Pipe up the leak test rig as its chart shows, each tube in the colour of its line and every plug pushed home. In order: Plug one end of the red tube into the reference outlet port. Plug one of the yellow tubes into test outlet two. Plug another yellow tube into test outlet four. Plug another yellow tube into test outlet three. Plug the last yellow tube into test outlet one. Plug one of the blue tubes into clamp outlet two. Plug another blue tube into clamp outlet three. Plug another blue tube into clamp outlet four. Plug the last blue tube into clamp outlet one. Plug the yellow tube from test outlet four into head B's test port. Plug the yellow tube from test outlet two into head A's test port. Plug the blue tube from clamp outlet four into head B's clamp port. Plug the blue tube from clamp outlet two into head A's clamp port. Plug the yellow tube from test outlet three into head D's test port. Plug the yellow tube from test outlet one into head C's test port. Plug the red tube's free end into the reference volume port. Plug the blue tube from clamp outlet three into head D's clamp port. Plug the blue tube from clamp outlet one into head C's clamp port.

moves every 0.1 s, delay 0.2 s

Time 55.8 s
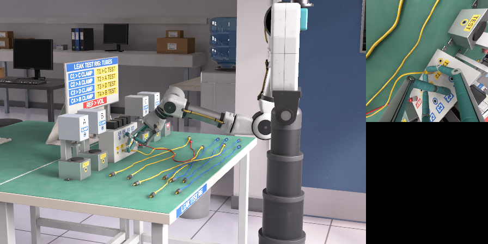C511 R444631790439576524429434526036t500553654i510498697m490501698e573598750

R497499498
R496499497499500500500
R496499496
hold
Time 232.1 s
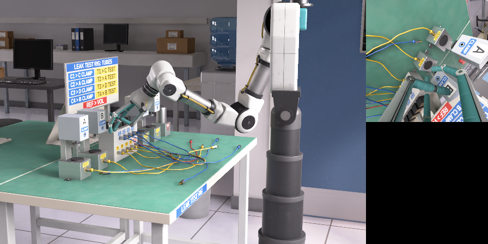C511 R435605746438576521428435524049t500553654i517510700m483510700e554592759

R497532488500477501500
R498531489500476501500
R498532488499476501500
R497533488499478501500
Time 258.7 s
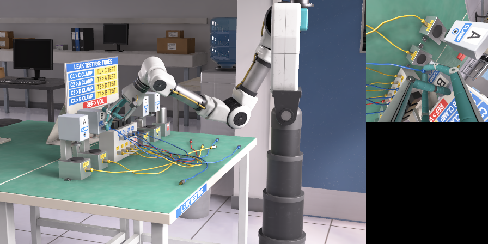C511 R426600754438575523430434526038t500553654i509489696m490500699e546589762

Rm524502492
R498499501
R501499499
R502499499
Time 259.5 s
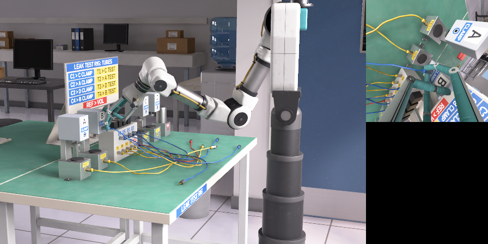C511 R427600754438575524430433526037t500553654i511491697m493504700e547589762

Ri507504498m493504498
Ri507504498m493504498
Ri509508500m491504500
Ri503510503m495502501
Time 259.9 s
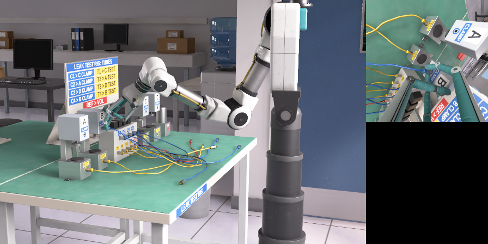C511 R427600754437574523430433526043t500553654i516494696m489508699e547589762

Ri500511504m497501502
Ri496507503
Ri497504501
Ri498502500m501499500
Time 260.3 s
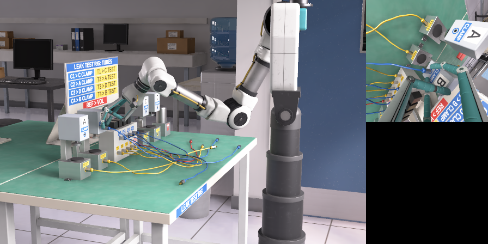C511 R427600754437574523430433526051t500553654i521505698m482511699e547589762

Ri499501500
hold
hold
R505497497
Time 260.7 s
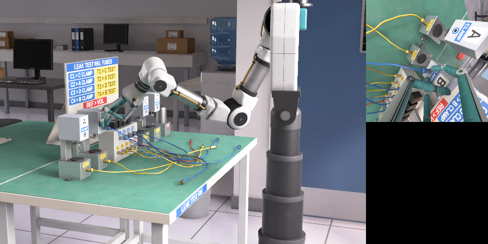C511 R427600754437574523430433526049t500553654i518510699m483510700e547589762

R508495496
R512492494
R513491494
R510493495
hold
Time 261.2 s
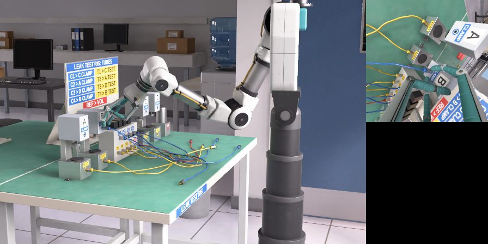C511 R428599753437574523430433526049t500553654i518510699m483510700e548589762

hold
hold
R502504499
R503509498
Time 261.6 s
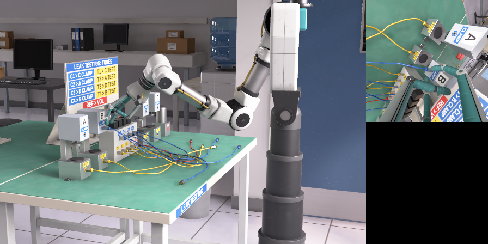C511 R431597752437574523430433526049t500553654i518510699m483510700e549590762

R504512498
R503510498
R502506499
hold
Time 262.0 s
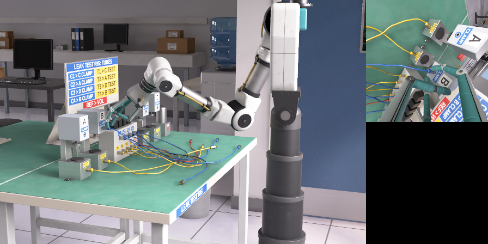C511 R431600752437574524430433526049t500553654i518510699m483510700e551591762

hold
hold
Ri490495500m510494500
Ri487493498m513492497
Ri487493497m514492496
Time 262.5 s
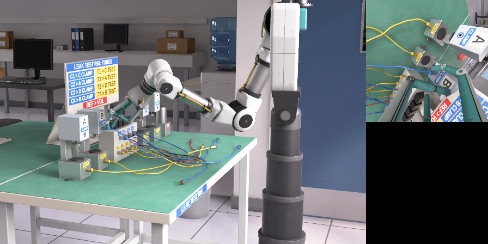C511 R432602752437574524430433526049t500553654i518510699m483510700e552591762

Ri485492495m509495497
Ri484493494m510495497
Ri482494492m515494495
Ri481496492m513495496
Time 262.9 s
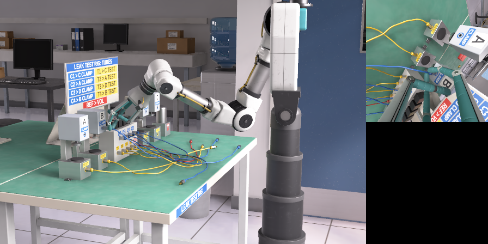C511 R432602752437574523430433526033t500553654i509503699m494503698e552591762

Ri479498492m508498497
Ri478500492m506499498
Ri477502492m506499498
Ri477502491
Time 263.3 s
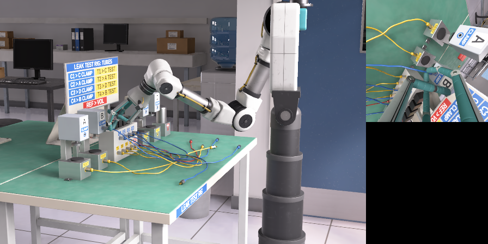C511 R431602752437574523430433526031t500553654i507501698m494501698e552591762

Rm507498498
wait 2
R500498500i478501491
R499498500
R496497500
R494497501i478501491
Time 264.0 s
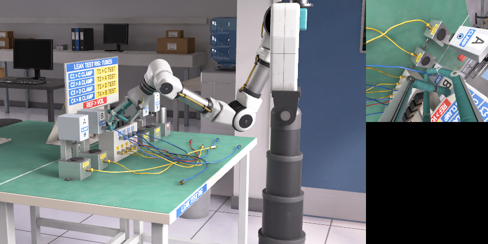C511 R432602752437574523430433526032t500553654i504502698m492503698e552591762

R492496503i478501491m516496496
R491496504i478502491m518499495
R491497504i478503491m520504495
R491497504i478503491m520504495
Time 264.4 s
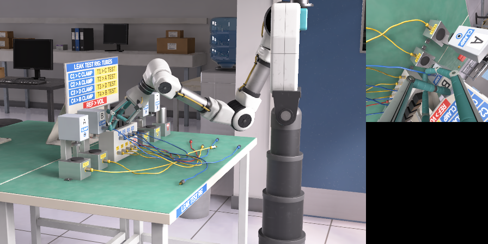C511 R431601752438575523430434526031t500553654i504498697m491499697e551591761

Ri478503492m520504496
Ri478503492m519505497
hold
hold
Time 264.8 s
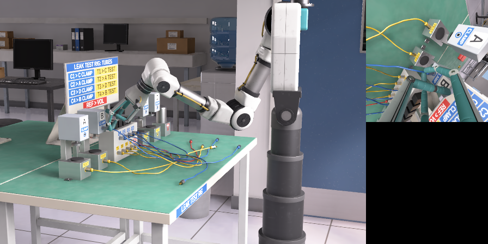C511 R430601752438575523430434526034t500553654i505494696m492495696e549590761

R494498502
R493497502
R492496502
R491496503
R490496503
R490496503
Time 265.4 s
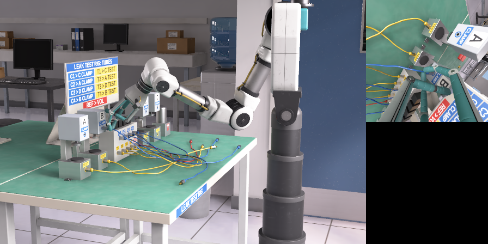C511 R429601752438575523430434526036t500553654i505492696m493493696e549590761

hold
hold
R494498502
hold
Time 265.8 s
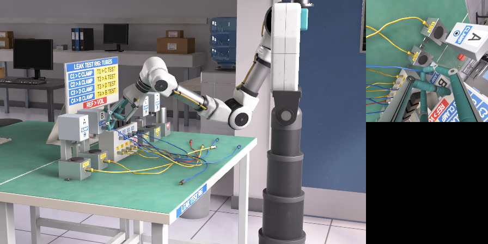C511 R428600753438575523430434526036t500553654i505491696m493492696e548589761

hold
R498499501
R501500499
R504501498e505502504
R506501497501500501500
Ri494507499m509507499
R503499498i489509497m515507497
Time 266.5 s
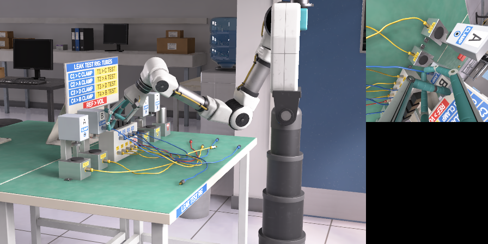C511 R429601752438575523430434526033t500553654i505495697m493495697e549590761

Ri486507495m519505494
Ri482505493m522503492
Ri478503492m523502492
Ri477502492
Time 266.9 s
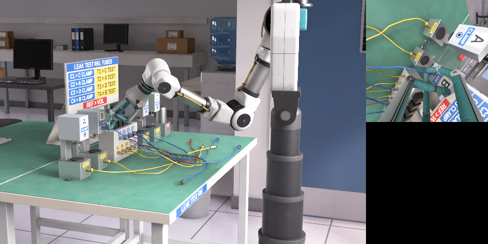C511 R430601752438575524430434526031t500553654i507501698m494502698e550590762

Ri503511498m497511498
hold
Rm497510498
Ri508507499m493510500
R500499499i511501502m489502502
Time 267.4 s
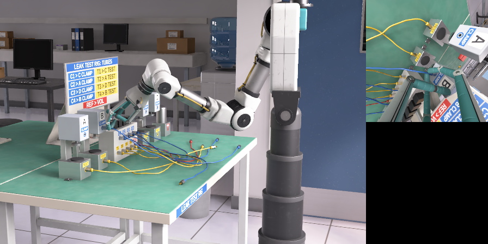C511 R430602752438575524430434526037t500553654i509507696m492505696e550590762

Ri507498503m492498503
Ri502497503m497496503
hold
Ri498499501
